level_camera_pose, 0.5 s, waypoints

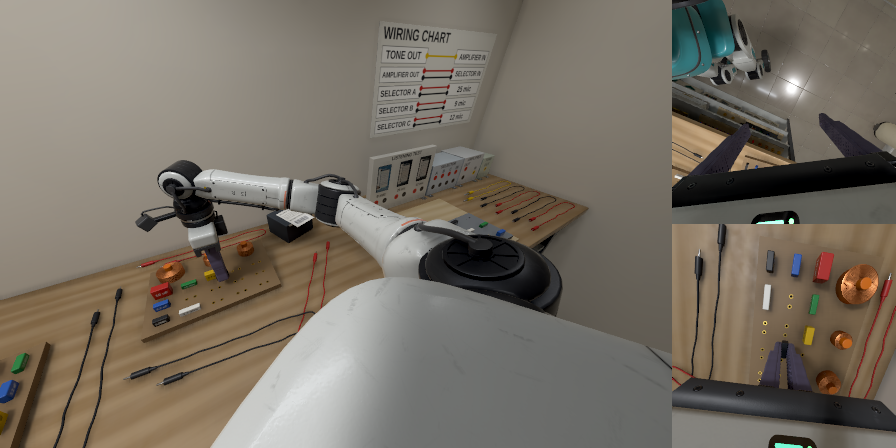R -294 434 401, 0 100 0, -49 0 87, 11. L -324 213 -299, 0 100 0, -44 0 -90, 128. Base. Head -64 35. Camera 1356, 0 57 82, 100 0 0
R427608350500600500451500587011 L419553175500600500456500410128 B500500500 E500500

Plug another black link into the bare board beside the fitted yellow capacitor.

R425610350500600500451500587000
